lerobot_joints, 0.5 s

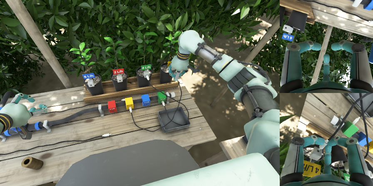R joints 63 43 -57 78 106 -118 -26, 576 -344 157, 5 0 -100, -6 100 0, 6, tips 0 -14 132, 8 7 132, -3 8 131. L joints 2 48 2 126 60 -75 -1, 513 357 205, 81 -14 -58, -32 71 -63, 30, tips 0 23 133, 20 -12 132, -20 -11 133. Torso joints 472. Base. Camera 100 -17 682, 61 -15 -78, -23 -97 0
{"right_j1.pos": 63.0, "right_j2.pos": 42.9, "right_j3.pos": -56.6, "right_j4.pos": 77.7, "right_j5.pos": 106.4, "right_j6.pos": -118.2, "right_j7.pos": -26.2, "right_grip.pos": 4, "right_thumb_x.pos": 0.0, "right_thumb_y.pos": -13.9, "right_thumb_z.pos": 131.5, "right_index_x.pos": 7.9, "right_index_y.pos": 6.7, "right_index_z.pos": 131.6, "right_middle_x.pos": -3.4, "right_middle_y.pos": 7.8, "right_middle_z.pos": 131.2, "left_j1.pos": 2.3, "left_j2.pos": 47.9, "left_j3.pos": 1.7, "left_j4.pos": 125.9, "left_j5.pos": 60.2, "left_j6.pos": -74.8, "left_j7.pos": -1.2, "left_grip.pos": 21, "left_thumb_x.pos": 0.0, "left_thumb_y.pos": 23.0, "left_thumb_z.pos": 132.6, "left_index_x.pos": 20.3, "left_index_y.pos": -11.8, "left_index_z.pos": 132.5, "left_middle_x.pos": -20.2, "left_middle_y.pos": -11.2, "left_middle_z.pos": 132.9, "t1.pos": 472.3, "forward.pos": 0.0, "left.pos": 0.0, "turn_left.pos": 0.0}

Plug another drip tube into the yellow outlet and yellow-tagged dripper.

{"right_j1.pos": 64.5, "right_j2.pos": 39.4, "right_j3.pos": -56.4, "right_j4.pos": 70.7, "right_j5.pos": 104.4, "right_j6.pos": -117.9, "right_j7.pos": -29.5, "right_grip.pos": 2, "right_thumb_x.pos": 0.0, "right_thumb_y.pos": 2.1, "right_thumb_z.pos": 120.6, "right_index_x.pos": -11.1, "right_index_y.pos": -6.3, "right_index_z.pos": 113.6, "right_middle_x.pos": 11.6, "right_middle_y.pos": -6.2, "right_middle_z.pos": 113.2, "left_j1.pos": 2.4, "left_j2.pos": 47.9, "left_j3.pos": 1.6, "left_j4.pos": 125.7, "left_j5.pos": 60.3, "left_j6.pos": -74.8, "left_j7.pos": -1.3, "left_grip.pos": 21, "left_thumb_x.pos": 0.0, "left_thumb_y.pos": 22.9, "left_thumb_z.pos": 132.6, "left_index_x.pos": 20.3, "left_index_y.pos": -11.6, "left_index_z.pos": 132.6, "left_middle_x.pos": -20.7, "left_middle_y.pos": -11.8, "left_middle_z.pos": 132.9, "t1.pos": 472.3, "forward.pos": 0.0, "left.pos": 0.1, "turn_left.pos": 0.0}
